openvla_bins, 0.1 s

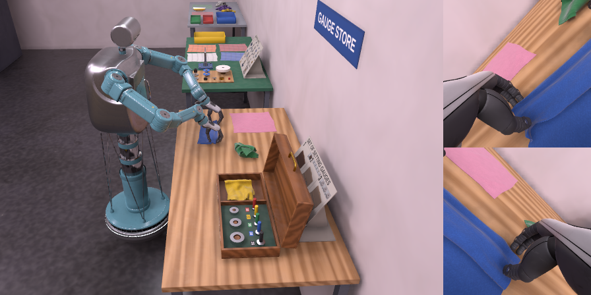R -45 -45 2166, 0 85 53, 100 1 -1, 31, tips 15 24 125, 23 69 125, 6 70 125. L -43 -169 2361, 0 84 54, -100 -1 1, 30, tips 15 -24 125, 23 -69 125, 6 -70 125. Base. Camera 1143, 0 -84 -53

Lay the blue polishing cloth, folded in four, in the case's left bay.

128 123 124 128 127 128 82 128 127 128 128 128 128 128 128 128 128 123 125 127 128 128 81 128 129 128 128 127 128 128 128 128 128 128 128
